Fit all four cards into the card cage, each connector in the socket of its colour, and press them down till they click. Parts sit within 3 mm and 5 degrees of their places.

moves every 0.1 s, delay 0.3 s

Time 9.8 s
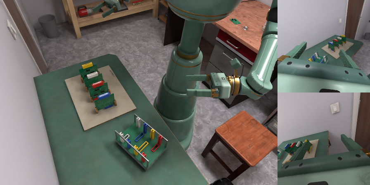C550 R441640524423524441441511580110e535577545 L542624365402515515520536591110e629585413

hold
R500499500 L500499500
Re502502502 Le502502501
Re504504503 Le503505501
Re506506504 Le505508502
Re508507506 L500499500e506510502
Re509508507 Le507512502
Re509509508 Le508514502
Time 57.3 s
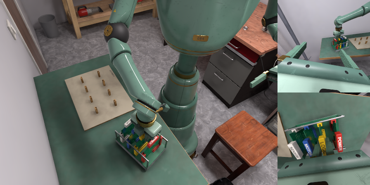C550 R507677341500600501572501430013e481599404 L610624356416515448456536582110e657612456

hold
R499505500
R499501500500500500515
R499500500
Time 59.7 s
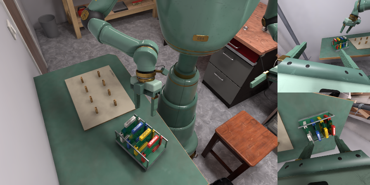C550 R507650355500591458572471436070e456597428 L610624356416515449456536582110e657612456

hold
hold
hold
hold
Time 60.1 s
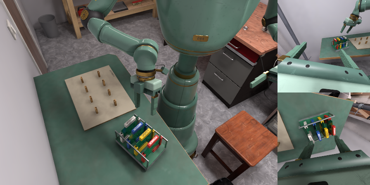C550 R507650356500591458572471437070e455597429 L610624356416515449456536582110e657612456

hold
hold
hold
hold
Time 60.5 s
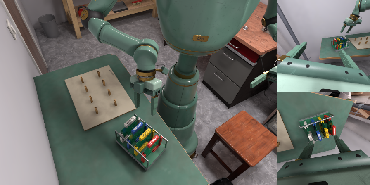C550 R507650356500591458572471437070e455597429 L610624356416515449456536582110e657612456

hold
hold
hold
hold
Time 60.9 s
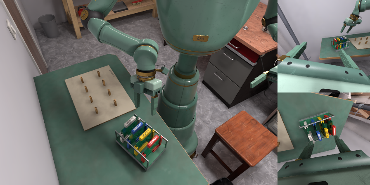C550 R507650356500591458572471437070e455597429 L610624356416515449456536582110e657612456

done
